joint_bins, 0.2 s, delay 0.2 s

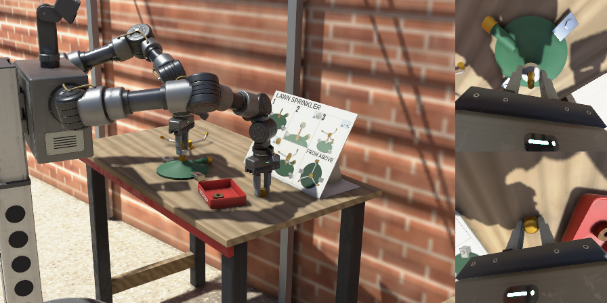R joints 103 32 -129 66 -64 23 -156, 628 -393 856, 0 0 -100, -98 -20 0, 29. L joints 112 -12 -113 87 -63 23 140, 477 -64 922, 0 1 -100, -76 -65 0, 34. Torso joints 675. Base. Camera -283 -2043 1619, 41 86 -32, 90 -43 0

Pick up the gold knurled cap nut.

128 128 128 128 128 128 128 0 128 128 128 128 128 128 128 122 128 128 128 128
